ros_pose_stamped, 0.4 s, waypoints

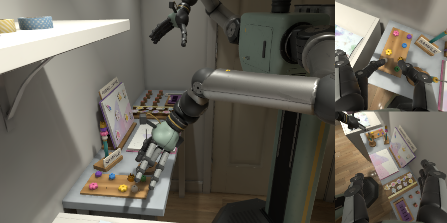R 414 -233 372, 53 43 -73, 71 -69 11, 126, tips 0 -75 145, 23 74 147, 0 74 147, -23 74 147. L 614 251 95, 65 -9 -75, -8 -100 6, 28, tips 0 24 145, 23 -100 132, 0 -21 147, -23 -100 132. Camera 677 929 519, -20 -91 -37, -98 22 -2
right_pose: {position: {x: 0.4142, y: -0.2335, z: 0.3724}, orientation: {x: -0.850, y: -0.379, z: -0.353, w: 0.094}}
right_gripper: {position: 0.1261}
right_thumb: {thumb_x: 0.0000, thumb_y: -0.0753, thumb_z: 0.1451}
right_index: {index_x: 0.0230, index_y: 0.0736, index_z: 0.1467}
right_middle: {middle_x: 0.0000, middle_y: 0.0736, middle_z: 0.1467}
right_ring: {ring_x: -0.0230, ring_y: 0.0736, ring_z: 0.1467}
left_pose: {position: {x: 0.6143, y: 0.2508, z: 0.0952}, orientation: {x: 0.935, y: -0.025, z: 0.351, w: 0.041}}
left_gripper: {position: 0.0278}
left_thumb: {thumb_x: 0.0000, thumb_y: 0.0244, thumb_z: 0.1449}
left_index: {index_x: 0.0230, index_y: -0.0999, index_z: 0.1316}
left_middle: {middle_x: 0.0000, middle_y: -0.0211, middle_z: 0.1469}
left_ring: {ring_x: -0.0230, ring_y: -0.0999, ring_z: 0.1316}

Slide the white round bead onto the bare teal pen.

right_pose: {position: {x: 0.4143, y: -0.2335, z: 0.3723}, orientation: {x: -0.850, y: -0.380, z: -0.353, w: 0.095}}
left_pose: {position: {x: 0.6338, y: 0.2643, z: 0.0462}, orientation: {x: 0.938, y: -0.004, z: 0.347, w: -0.005}}
left_gripper: {position: 0.0285}
left_thumb: {thumb_x: 0.0000, thumb_y: 0.0238, thumb_z: 0.1452}
left_index: {index_x: 0.0230, index_y: -0.1037, index_z: 0.1278}
left_middle: {middle_x: 0.0000, middle_y: -0.0220, middle_z: 0.1472}
left_ring: {ring_x: -0.0230, ring_y: -0.1037, ring_z: 0.1278}
